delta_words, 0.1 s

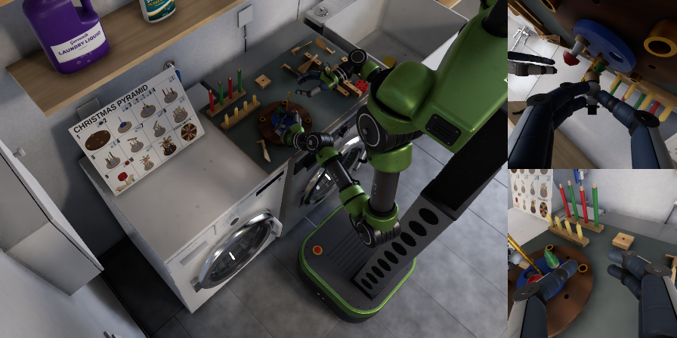R 200 1225 1114, -90 42 12, 14 0 99, 39, tips 0 -28 145, 12 27 147, -12 27 147. L 135 1238 966, -19 31 93, -82 47 -32, 10, tips 0 14 145, 12 -12 145, -12 -14 146. Base. Camera 2198, 1 86 51, 100 -1 0

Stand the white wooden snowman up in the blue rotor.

R open 1t500500500i500500500m500500500 L right 1 down 2 away 1 tipnear 1 cw 11 tipleft 17 close 3t500499500i500500500m500503499 B500500500
